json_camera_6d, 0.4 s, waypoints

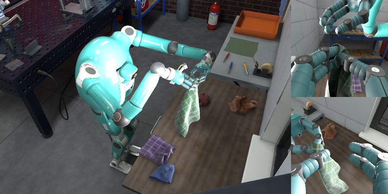R 250 -76 1320, 82 24 52, 25 67 -70, 32, tips 0 -25 146, 12 24 147, -12 24 147. L 274 -96 1396, -51 64 -58, -86 -33 40, 0, tips 0 4 142, 12 -5 145, -12 -4 144. Base. Camera 2078, -4 -71 -70
{"right": {"position": [0.250, -0.076, 1.320], "rotation": [0.515, -0.707, -0.484, 0.252, 0.665, -0.703], "gripper": 0.032, "thumb": [0.000, -0.025, 0.146], "index": [0.012, 0.024, 0.147], "middle": [-0.012, 0.024, 0.147]}, "left": {"position": [0.274, -0.096, 1.396], "rotation": [-0.065, -0.696, -0.716, -0.858, -0.327, 0.395], "gripper": 0.000, "thumb": [0.000, 0.004, 0.142], "index": [0.012, -0.005, 0.145], "middle": [-0.012, -0.004, 0.144]}, "base": [0.000, 0.000, 0.000]}

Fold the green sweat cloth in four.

{"right": {"position": [0.216, -0.049, 1.305], "rotation": [0.411, -0.801, -0.436, 0.421, 0.590, -0.689], "gripper": 0.039, "thumb": [0.000, -0.029, 0.146], "index": [0.012, 0.028, 0.147], "middle": [-0.012, 0.028, 0.147]}, "left": {"position": [0.281, -0.136, 1.395], "rotation": [-0.161, -0.521, -0.838, -0.883, -0.303, 0.358], "gripper": 0.000, "thumb": [0.000, -0.012, 0.133], "index": [0.012, 0.009, 0.138], "middle": [-0.012, 0.008, 0.138]}, "base": [0.000, 0.000, 0.000]}
